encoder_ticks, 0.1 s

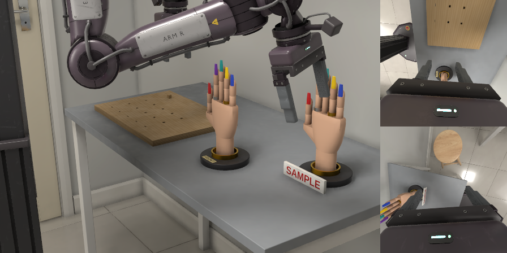R joints -3 2 17 113 14 -97 30, 449 -366 1025, 23 -8 -97, -85 -51 -16, 110. L joints 88 55 -115 118 -66 -13 74, 369 224 1002, 0 0 -100, 97 24 0, 60. Torso joints 916. Base. Camera -64 -1261 1346, 28 90 -34, 95 -31 -2
2017,2068,2238,3339,2210,941,2386,110,3051,2677,735,3389,1294,1896,2887,60,916,0,0,2048

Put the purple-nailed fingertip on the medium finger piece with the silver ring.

2018,2068,2237,3337,2210,942,2386,110,3045,2703,728,3392,1303,1888,2861,60,916,0,0,2048
